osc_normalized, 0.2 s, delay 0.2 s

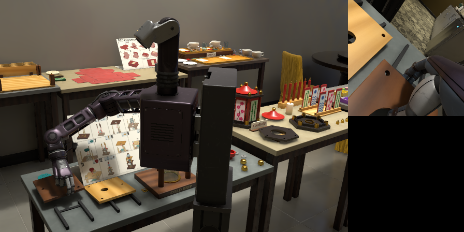R 449 -115 50, 0 0 -100, -68 73 0, 50, tips 13 6 105, 20 68 105, 6 68 105, -8 33 49, -17 32 45. Base. Camera -132 1007 777, 15 -93 -33, -99 -17 3

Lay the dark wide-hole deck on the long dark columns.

[-0.019, 0.151, 0.293, 0.004, -0.005, -0.170, 0.14, 0.000, 0.000, 0.000, 0.000, 0.000, 0.000, 0.000, 0.000, 0.000, 0.000, 0.000, 0.000, 0.000, 0.000, 0.000, 0.000, 0.000, 0.000]
